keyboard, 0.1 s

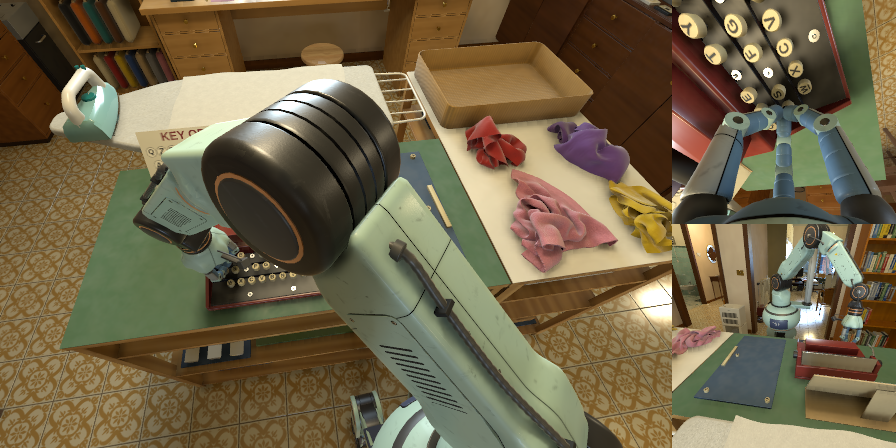R -260 625 305, -2 99 14, -78 7 -62, 1, tips 0 -9 146, 6 4 147, -8 5 147. Base. Head -8 56. Camera 1515, 0 83 56, 100 0 0

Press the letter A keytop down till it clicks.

> f4 x1 thumb 0 1 0 middle 1 0 0
